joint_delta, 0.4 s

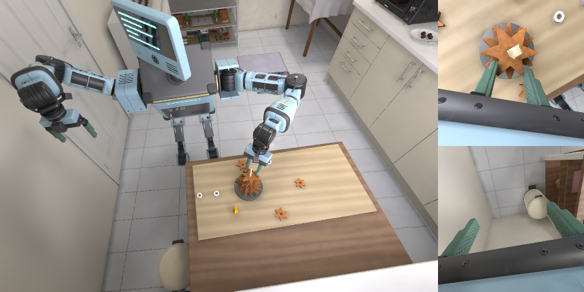R joints 28 126 28 101 131 -102 25, 392 -407 1152, 0 0 -100, 0 100 0, 110. L joints 139 62 -106 111 -84 67 4, 532 275 906, 24 -24 -94, -69 -72 0, 42. Torso joints 341. Base. Camera 973 90 1769, -57 5 -82, 16 99 -5

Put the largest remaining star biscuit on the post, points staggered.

L500500500500500500500513 B500500500
